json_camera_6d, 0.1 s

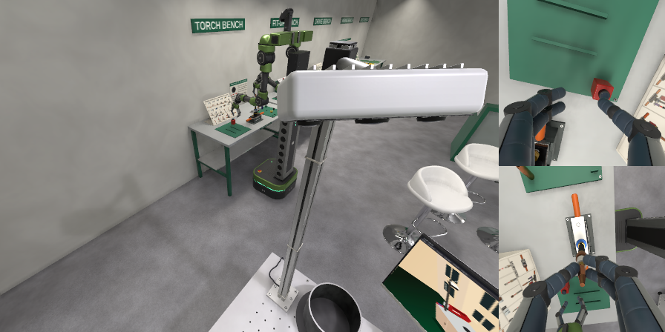R 80 -822 2426, -1 81 59, 73 40 -55, 5, tips 0 -12 146, 12 10 147, -12 11 147. L -157 -586 2405, 0 81 59, -85 -31 42, 47, tips 0 32 146, 12 -32 146, -12 -31 146. Base. Camera 1866, 1 -81 -59
{"right": {"position": [0.080, -0.822, 2.426], "rotation": [0.680, -0.426, 0.596, 0.733, 0.402, -0.549], "gripper": 0.005, "thumb": [0.000, -0.012, 0.146], "index": [0.012, 0.010, 0.147], "middle": [-0.012, 0.011, 0.147]}, "left": {"position": [-0.157, -0.586, 2.405], "rotation": [-0.525, 0.504, -0.686, -0.851, -0.313, 0.421], "gripper": 0.047, "thumb": [0.000, 0.032, 0.146], "index": [0.012, -0.032, 0.146], "middle": [-0.012, -0.031, 0.146]}, "base": [0.000, 0.000, 0.000]}

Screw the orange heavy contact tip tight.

{"right": {"position": [0.082, -0.820, 2.423], "rotation": [0.983, -0.099, 0.156, 0.184, 0.579, -0.794], "gripper": 0.000, "thumb": [0.000, -0.009, 0.145], "index": [0.012, 0.005, 0.147], "middle": [-0.012, 0.009, 0.146]}, "left": {"position": [-0.157, -0.586, 2.405], "rotation": [-0.525, 0.504, -0.686, -0.851, -0.313, 0.421], "gripper": 0.047, "thumb": [0.000, 0.032, 0.145], "index": [0.012, -0.031, 0.146], "middle": [-0.012, -0.031, 0.146]}, "base": [0.000, 0.000, 0.000]}
